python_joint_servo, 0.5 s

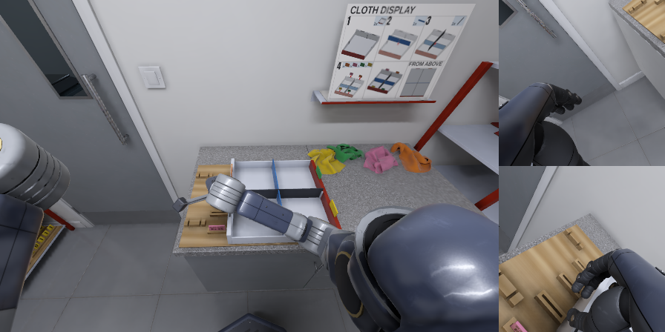R joints 29 36 -66 115 3 -99 50, 474 -96 135, 8 0 -100, 99 -11 8, 20, tips 15 29 124, 24 64 125, 6 64 125, -10 40 66, -21 39 59. L joints -7 108 85 114 -78 -109 -123, 357 383 263, -1 0 -100, -94 34 0, 96, tips 15 12 123, 21 -106 124, 4 -106 125, -13 -107 122, -28 -104 102. Torso joints 651. Base. Head -26 44. Camera 107 -36 646, 64 -32 -70, -44 -90 0
right.servo_j([0.504, 0.629, -1.154, 1.999, 0.049, -1.734, 0.867])
right.gripper.move(0.020)
right.move_thumb(0.015, 0.029, 0.124)
right.move_index(0.024, 0.064, 0.125)
right.move_middle(0.006, 0.064, 0.125)
right.move_ring(-0.010, 0.040, 0.066)
right.move_little(-0.021, 0.039, 0.059)
left.servo_j([-0.116, 1.883, 1.481, 1.989, -1.365, -1.908, -2.144])
left.gripper.move(0.096)
left.move_thumb(0.015, 0.012, 0.123)
left.move_index(0.021, -0.106, 0.124)
left.move_middle(0.004, -0.106, 0.125)
left.move_ring(-0.013, -0.107, 0.122)
left.move_little(-0.028, -0.104, 0.102)
torso.move(0.651)
base.move(0.000, 0.000, 0.000)
head.move(-0.459, 0.772)

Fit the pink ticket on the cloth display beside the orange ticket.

right.servo_j([0.322, 0.530, -1.233, 1.938, -0.219, -1.906, 1.230])
right.move_index(0.023, 0.064, 0.125)
left.servo_j([-0.116, 1.884, 1.479, 1.989, -1.367, -1.910, -2.143])
